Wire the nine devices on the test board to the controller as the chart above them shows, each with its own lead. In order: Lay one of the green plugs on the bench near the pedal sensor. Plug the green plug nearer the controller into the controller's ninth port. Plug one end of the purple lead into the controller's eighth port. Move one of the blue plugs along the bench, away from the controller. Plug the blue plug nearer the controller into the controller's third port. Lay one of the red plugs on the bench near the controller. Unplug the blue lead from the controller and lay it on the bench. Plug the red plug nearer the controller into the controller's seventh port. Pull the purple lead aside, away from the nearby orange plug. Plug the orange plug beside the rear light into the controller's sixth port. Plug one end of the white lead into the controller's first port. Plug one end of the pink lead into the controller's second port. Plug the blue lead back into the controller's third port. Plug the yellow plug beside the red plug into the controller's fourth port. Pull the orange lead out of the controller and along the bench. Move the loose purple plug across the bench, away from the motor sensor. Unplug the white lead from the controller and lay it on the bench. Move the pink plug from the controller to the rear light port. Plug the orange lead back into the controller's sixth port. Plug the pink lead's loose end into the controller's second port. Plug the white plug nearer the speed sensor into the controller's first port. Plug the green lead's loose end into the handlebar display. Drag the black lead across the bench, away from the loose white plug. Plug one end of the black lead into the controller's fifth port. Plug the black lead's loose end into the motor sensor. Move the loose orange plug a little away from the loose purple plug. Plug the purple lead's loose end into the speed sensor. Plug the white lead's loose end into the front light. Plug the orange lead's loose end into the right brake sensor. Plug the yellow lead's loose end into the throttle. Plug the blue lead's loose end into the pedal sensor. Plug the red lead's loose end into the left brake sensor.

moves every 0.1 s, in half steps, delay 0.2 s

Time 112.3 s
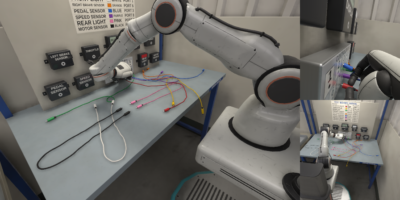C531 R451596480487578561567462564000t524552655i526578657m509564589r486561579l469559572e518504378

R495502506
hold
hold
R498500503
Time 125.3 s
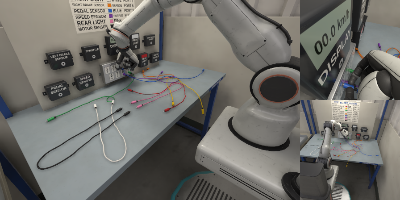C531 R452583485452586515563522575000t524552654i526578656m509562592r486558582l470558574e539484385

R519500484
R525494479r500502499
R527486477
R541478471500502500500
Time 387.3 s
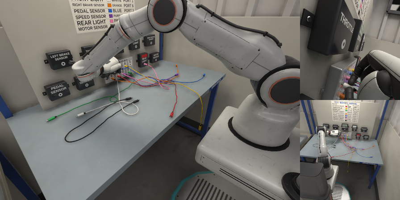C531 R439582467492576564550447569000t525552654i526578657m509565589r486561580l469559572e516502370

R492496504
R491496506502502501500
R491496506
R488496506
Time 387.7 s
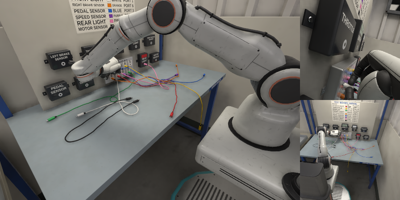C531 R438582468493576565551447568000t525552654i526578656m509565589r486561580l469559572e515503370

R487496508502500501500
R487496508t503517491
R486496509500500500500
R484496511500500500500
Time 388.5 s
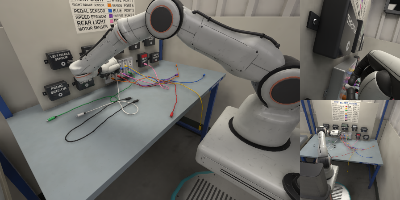C531 R437582468493575565553447566000t521553653i526579656m509565589r486561580l469559572e514506370

hold
hold
R496496502t506515493i504483490r500500499
R497496500t505512495i503487493
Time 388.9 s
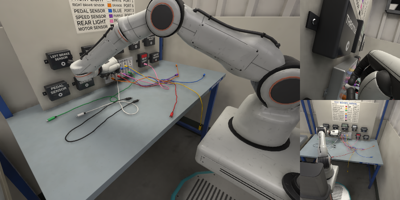C531 R437582468493576565552448567000t521552653i526578657m509565589r486561579l469559572e514505370

Rt505509496i502489494
R499498502t504508497i502490495
Rt504506497i501492495
Ri502493496
Rt503505498i501493496
Ri501494497
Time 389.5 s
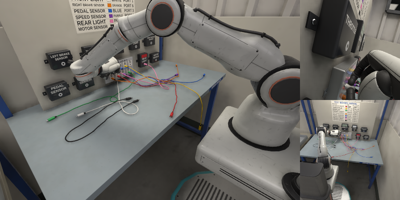C531 R437582468493576565552448567000t521552653i526578657m509565589r486561579l469559572e514505370

R500496500t503504498
hold
R501498498t502503499i501496498
Rt500501500i500499500
Rt499500500i500501500
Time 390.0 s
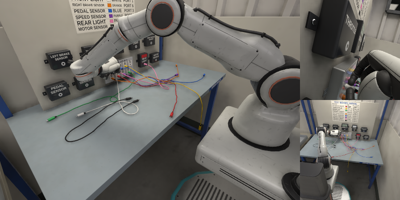C531 R437582468493576565552448567000t523551653i526578656m509565589r486561579l469559572e515505370

Rt499499500i500501500
Rt500498500i500502500
Rt500497500i500502500
Ri500502500
Rt499500500
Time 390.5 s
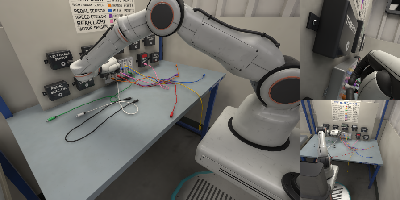C531 R437582468493576565552447567001t522550653i526580656m509565589r486561579l469559572e515505370

Rt501501501i499503500m500498507r500499502l500499502
Rm500497510r500497509l501497507
Rt502500501m500498511r500498507l501498505
Rm500500507l501498508
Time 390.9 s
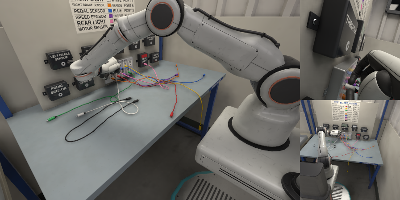C531 R437582468493576565552447567003t522549654i526583656m509564591r486561580l469559572e515505370

Rr500500503
Rm499500503l501499505
R506498499502504501500m499500503r500500503
R508500496503506502500r500500503l501500502
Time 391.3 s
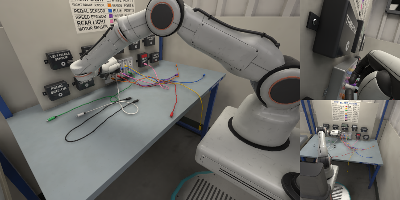C531 R437582468493576565552447567003t524549655i525585657m509562602r486558588l469555581e515505370

R509500494505508504500r500500503
R511500496504508505500r500499502
Rm500500501r500499502
R504500501500502500500
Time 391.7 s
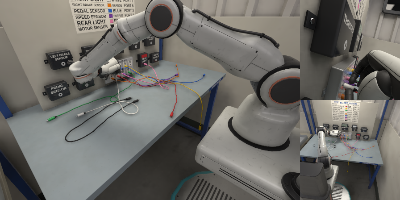C531 R438582467494574567555447564003t524549655i525585657m509561604r486558592l470555584e514506370

hold
R503498500i501495500m500501501
hold
Ri500495500
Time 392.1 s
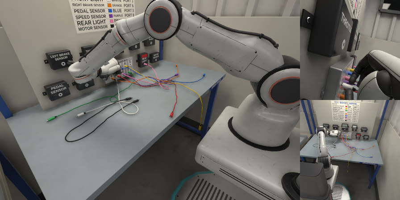C531 R439583467495574567557447563003t524549655i525585657m509561605r486557593l470555585e513507370

Ri500495500
Ri500495500
Ri500499499
Rt501503499i501498498m500500499r500500499l500500499
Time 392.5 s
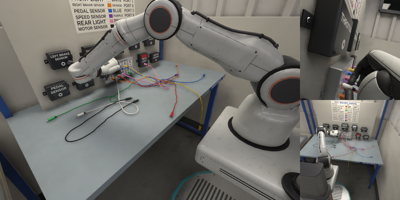C531 R439583467495574567557447563001t524549655i526580657m509562605r486557594l470555585e513507370

Rt501506498i501496497m500500496r500500496l500500497
Rt501507497i501495497m500500495l501500496
Rm500500495r500500496l501501496
Ri501494498m500500496r500500496l501501496
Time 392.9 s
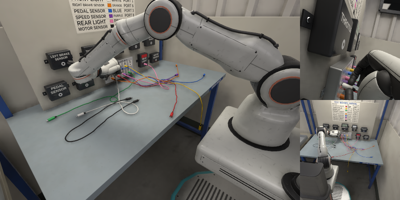C531 R439583467495574567557447563000t524550655i526579656m509562602r486557591l470555582e513507370

Rm500500496r500500496l501501496
Rm500500496r500501496l500501497
Rm500500496r499501496l500501497
Rm500500496r499501496l500501497
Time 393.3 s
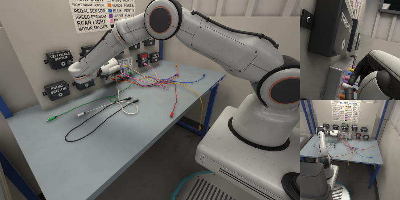C531 R439583467495574567557447563000t524550654i526578657m509562597r486557586l470557577e513507370

Rt501511496i501490495m500501497r499502498l500501498
Rt502517492i503484491m500501498l500501499
R502498501t503520490i504482489m500501498r500502499l500501499
Rt503520490i504481489m500501498r500502498
